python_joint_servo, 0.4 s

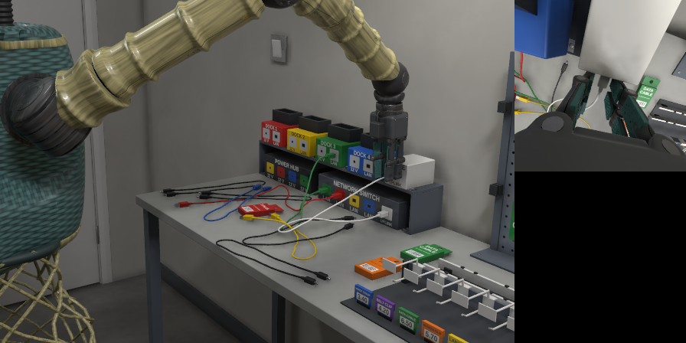R joints 133 35 20 87 -47 -56 19, 829 -411 958, 4 0 -100, -2 -100 0, 28. Torso joints 600. Base. Camera -368 -1543 1413, 56 78 -27, 82 -58 0
arm.servo_j([2.325, 0.610, 0.347, 1.524, -0.827, -0.984, 0.327])
arm.gripper.move(0.028)
torso.move(0.600)
base.move(0.000, 0.000, 0.000)

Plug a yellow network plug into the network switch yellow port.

arm.servo_j([2.365, 0.625, 0.347, 1.549, -0.836, -1.005, 0.337])
arm.gripper.move(0.050)
base.move(0.000, 0.000, -0.001)
